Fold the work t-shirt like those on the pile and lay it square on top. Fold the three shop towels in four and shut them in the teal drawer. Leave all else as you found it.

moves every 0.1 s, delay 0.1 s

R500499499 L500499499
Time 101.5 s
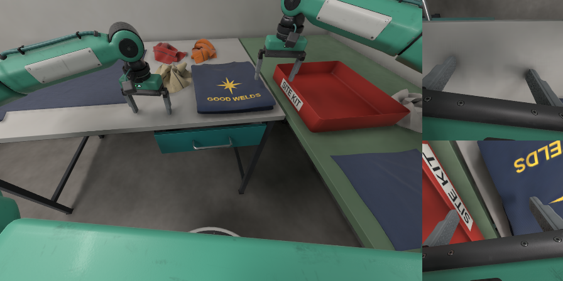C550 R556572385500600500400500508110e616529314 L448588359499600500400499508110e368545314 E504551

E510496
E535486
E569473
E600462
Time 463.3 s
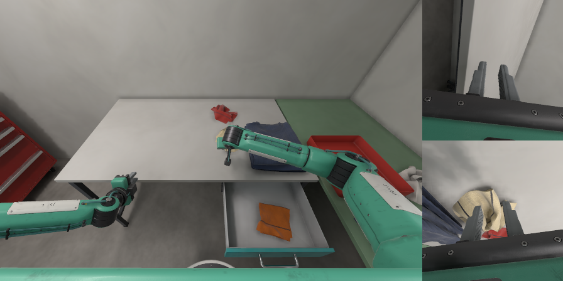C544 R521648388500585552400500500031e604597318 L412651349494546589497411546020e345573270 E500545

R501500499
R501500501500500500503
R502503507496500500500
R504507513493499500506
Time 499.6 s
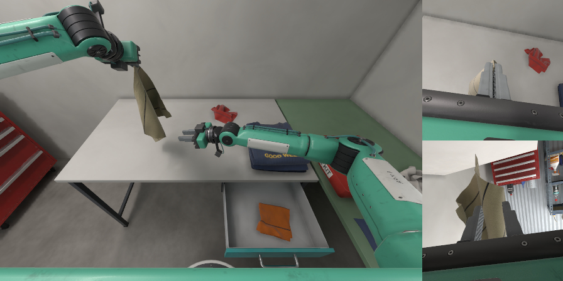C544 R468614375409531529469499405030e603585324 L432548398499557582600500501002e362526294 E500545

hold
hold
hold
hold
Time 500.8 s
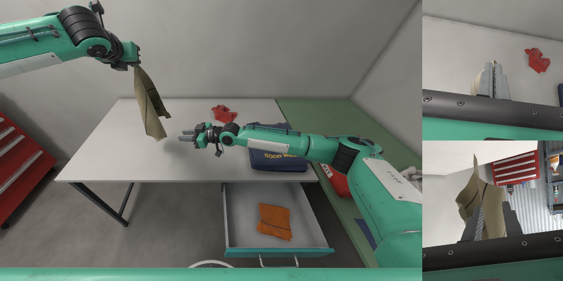C544 R468614375409531529469499405030e603585324 L432548398499557582600500501002e362526294 E500545

hold
hold
hold
hold
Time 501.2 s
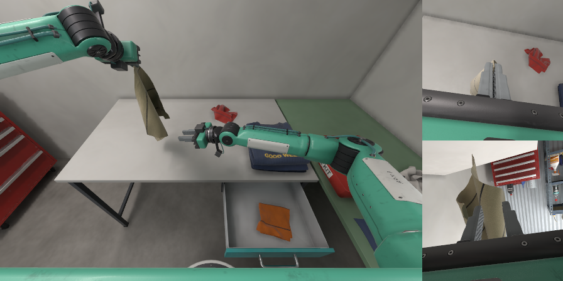C544 R468614375409531529469499405030e603585324 L432548398499557582600500501002e362526294 E500545

hold
hold
hold
hold
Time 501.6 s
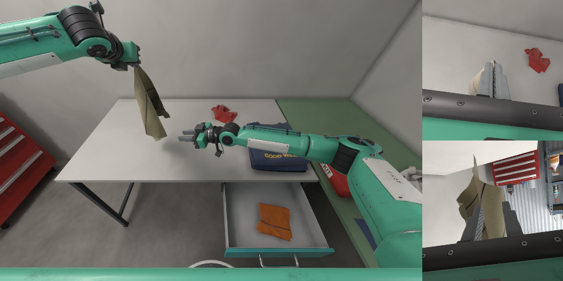C544 R468614375409531529469499405030e603585324 L432548398499557582600500501002e362526294 E500545

hold
hold
hold
hold
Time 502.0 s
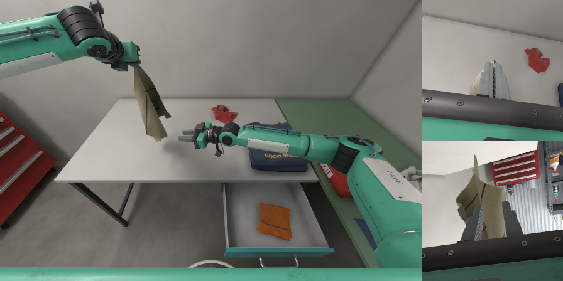C544 R468614375409531529469499405030e603585324 L432548398499557582600500501002e362526294 E500545

hold
hold
hold
hold
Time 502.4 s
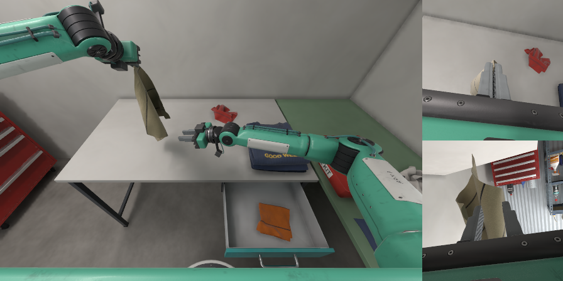C544 R468614375409531529469499405030e603585324 L432548398499557582600500501002e362526294 E500545

hold
hold
hold
hold
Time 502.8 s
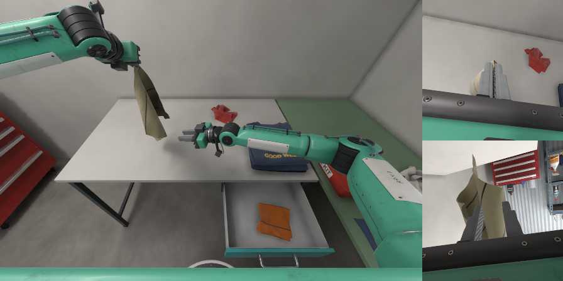C544 R468614375409531529469499405030e603585324 L432548398499557582600500501002e362526294 E500545

hold
hold
hold
hold
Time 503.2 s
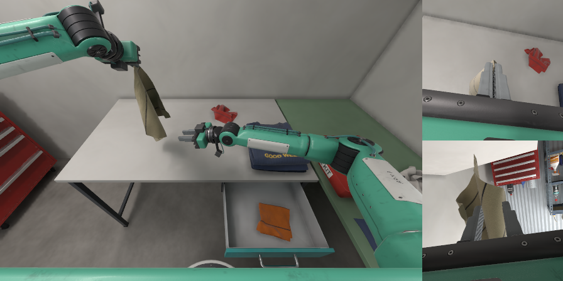C544 R468614375409531529469499405030e603585324 L432548398499557582600500501002e362526294 E500545

hold
hold
hold
hold
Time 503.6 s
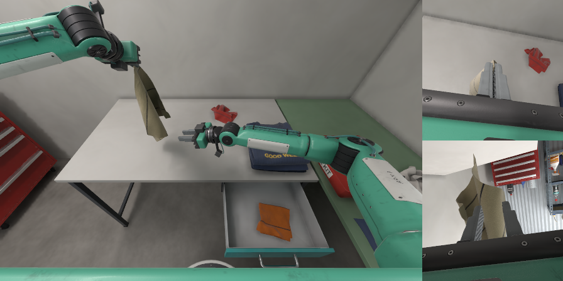C544 R468614375409531529469499405030e603585324 L432548398499557582600500501002e362526294 E500545

hold
hold
L501499498500497500500
L500498497500494500500
L501498496500492501500
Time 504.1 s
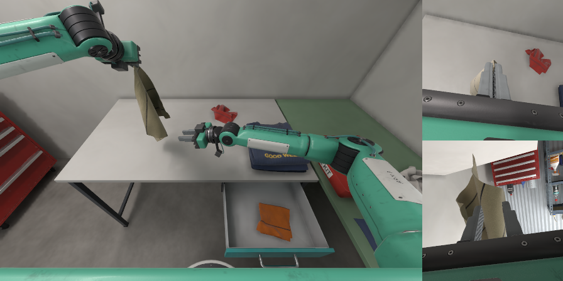C544 R468614375409531529469499405030e603585324 L432548398497557582600500504002e362526294 E500545

L500499495500490501500e510490507
L500499494500487500500e512490509
L500499494500485500500
L500499494500484500500
